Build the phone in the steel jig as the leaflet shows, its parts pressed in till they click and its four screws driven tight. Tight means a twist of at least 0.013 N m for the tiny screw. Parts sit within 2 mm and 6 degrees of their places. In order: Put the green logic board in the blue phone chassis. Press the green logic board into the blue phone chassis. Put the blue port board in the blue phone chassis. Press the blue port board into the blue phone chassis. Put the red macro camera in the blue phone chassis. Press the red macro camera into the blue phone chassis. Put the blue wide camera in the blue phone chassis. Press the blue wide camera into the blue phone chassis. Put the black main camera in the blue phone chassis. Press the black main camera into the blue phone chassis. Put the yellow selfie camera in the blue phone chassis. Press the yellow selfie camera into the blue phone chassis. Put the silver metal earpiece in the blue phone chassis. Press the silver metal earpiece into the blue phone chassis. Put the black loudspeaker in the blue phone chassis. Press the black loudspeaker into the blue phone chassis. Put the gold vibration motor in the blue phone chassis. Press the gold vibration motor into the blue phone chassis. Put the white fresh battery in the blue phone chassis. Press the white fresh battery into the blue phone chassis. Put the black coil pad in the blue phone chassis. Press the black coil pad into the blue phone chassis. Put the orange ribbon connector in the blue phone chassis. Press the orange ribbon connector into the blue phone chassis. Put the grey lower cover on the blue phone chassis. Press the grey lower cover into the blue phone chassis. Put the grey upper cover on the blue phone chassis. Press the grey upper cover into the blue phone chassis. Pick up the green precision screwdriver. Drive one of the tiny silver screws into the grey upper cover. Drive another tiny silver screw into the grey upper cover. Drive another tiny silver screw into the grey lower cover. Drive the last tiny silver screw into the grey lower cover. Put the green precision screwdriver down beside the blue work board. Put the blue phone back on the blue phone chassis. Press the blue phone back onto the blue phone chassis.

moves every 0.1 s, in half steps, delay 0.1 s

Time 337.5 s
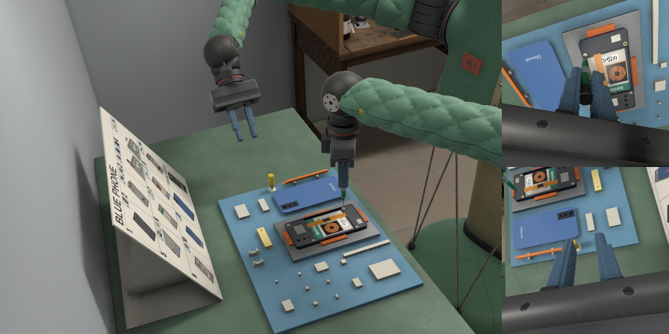C536 R484669507521571432405500470024e500625668 L535680473500600500479500402012e632619392

hold
L503496500
L504492498502498501500
L503490500502484501500
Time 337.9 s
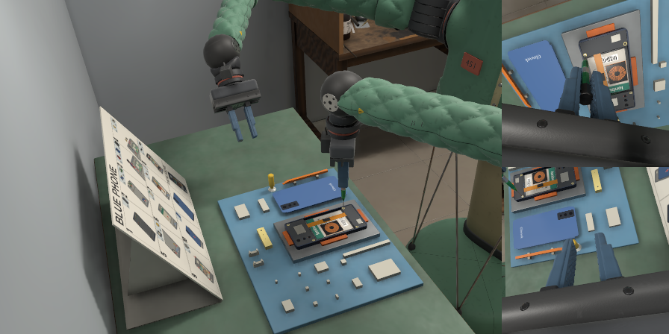C536 R484669507521571432405500470024e500625668 L535680473500600499479499402012e631619392

L503492500500466500500e491496505
L503492500500436500500e492486507
L503496500500410500500e492488507
L503498500500398500500
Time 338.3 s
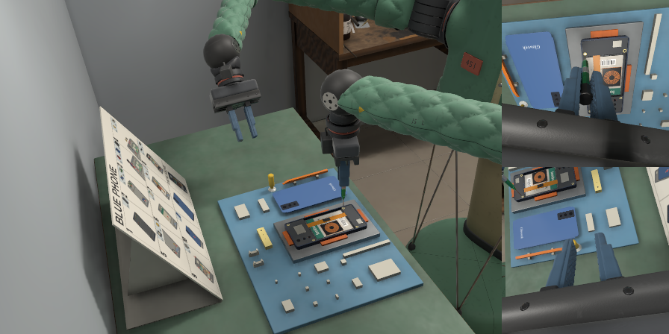C536 R484669507521571432405500470024e500625668 L535679473500600500508500400012e632616392

L501498498499396502500e491488508
L501498498499398502500
L503496500500398500500e494482508
L504496501500396500500
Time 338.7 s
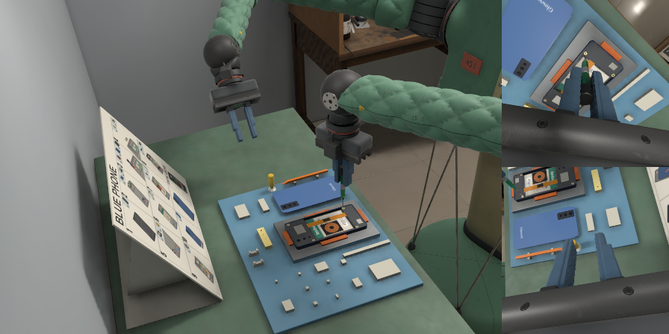C536 R484669507521571432405500470024e500625668 L534680473500600500576500434012e632613393

L504496501500394500500e493482509
L503498500500394500500
L501496498500396500500e494482508
L503498500500394500500
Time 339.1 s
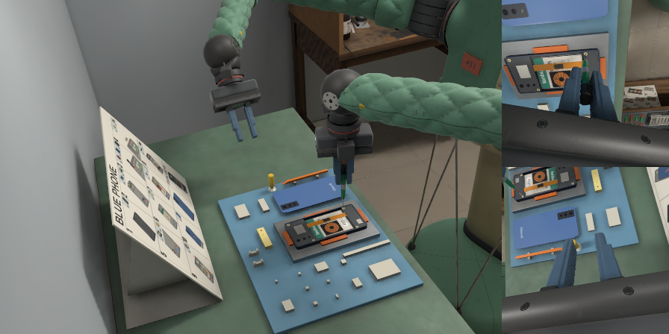C536 R484669507521571432405500470024e500625668 L535679473500600500600500508012e632607394

L503496500500398500500e493480509
L503498500500398500500
L503496500500396500500e493478512
L503498500500396500500
